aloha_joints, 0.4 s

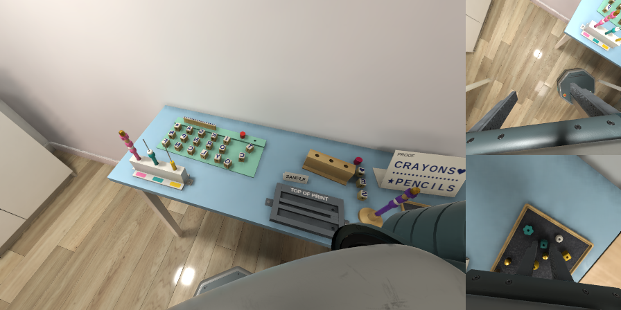R joints 103 132 -111 65 -94 77 -141, -72 -889 30, 0 0 -100, -97 23 0, 28. L joints 117 77 -86 117 -69 114 -135, 423 456 390, 0 0 -100, 0 -100 0, 128. Torso joints 834. Base. Camera 121 -27 643, 57 -21 -80, -35 -94 0
[2.044, 1.336, -1.501, 2.038, -1.212, 1.986, -2.358, 1.00, 1.806, 2.302, -1.932, 1.139, -1.638, 1.338, -2.463, 0.22, 0.834, 0.000, 0.000, 0.000]

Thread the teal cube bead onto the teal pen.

[2.044, 1.337, -1.501, 2.038, -1.212, 1.986, -2.359, 1.00, 1.821, 2.299, -1.954, 1.129, -1.641, 1.324, -2.467, 0.22, 0.834, 0.000, 0.000, 0.000]
